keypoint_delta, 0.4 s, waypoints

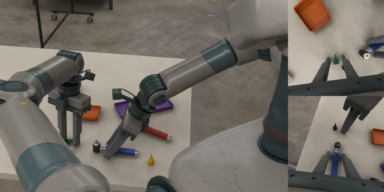R -87 782 918, -50 86 6, 12 0 99, 46. L -216 785 963, -5 99 -9, 86 0 -51, 42. Camera 1599, 1 54 84, 100 -2 0

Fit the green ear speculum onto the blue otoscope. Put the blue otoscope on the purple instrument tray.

R500500500505500535496500467 L500500500471500518528500483
